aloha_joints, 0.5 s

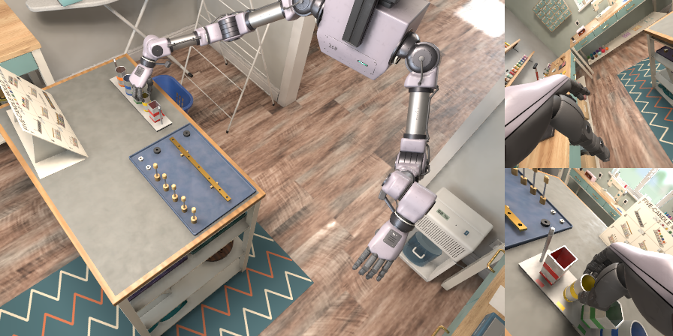R joints 20 50 53 70 -55 -41, 481 -671 93, 0 1 -100, 100 9 0, 29, tips 14 24 124, 22 69 125, 5 69 125, -12 43 55, -28 40 51. L joints 32 28 98 28 -92 4, 592 425 292, 0 0 -100, -100 0 0, 96, tips 15 12 123, 26 -105 124, 5 -106 125, -16 -106 122, -40 -102 103. Torso joints 784. Base. Camera 1182 349 1292, -49 -30 -82, -62 78 9
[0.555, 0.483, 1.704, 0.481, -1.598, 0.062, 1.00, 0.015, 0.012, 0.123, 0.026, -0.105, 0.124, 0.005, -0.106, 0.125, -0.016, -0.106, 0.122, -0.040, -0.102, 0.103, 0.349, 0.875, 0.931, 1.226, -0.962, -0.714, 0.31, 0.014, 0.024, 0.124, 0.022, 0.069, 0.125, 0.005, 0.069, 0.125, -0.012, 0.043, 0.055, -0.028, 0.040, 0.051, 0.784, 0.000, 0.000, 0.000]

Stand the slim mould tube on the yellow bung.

[0.555, 0.483, 1.704, 0.481, -1.599, 0.062, 1.00, 0.015, 0.012, 0.123, 0.026, -0.105, 0.124, 0.005, -0.106, 0.125, -0.016, -0.106, 0.122, -0.040, -0.102, 0.103, 0.347, 0.876, 0.934, 1.226, -0.963, -0.711, 0.41, 0.015, 0.018, 0.124, 0.023, 0.075, 0.125, 0.005, 0.075, 0.125, -0.012, 0.042, 0.057, -0.028, 0.040, 0.052, 0.784, 0.000, 0.000, 0.000]
